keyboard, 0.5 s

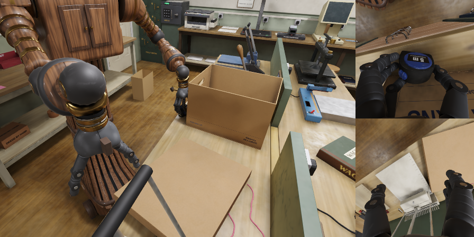R -164 392 337, 0 100 0, 73 0 68, 126, tips 0 -75 145, 23 74 147, 0 74 147, -23 74 147. L 62 662 1086, 9 99 -8, 63 0 78, 72, tips 0 47 145, 23 -41 147, 0 -42 147, -23 -6 147. Camera 1506, 2 56 83, 100 -3 0

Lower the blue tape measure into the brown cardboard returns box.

L> x18 thumb 0 -16 -3 index 0 13 -2 middle 0 12 -2 ring 0 5 -1
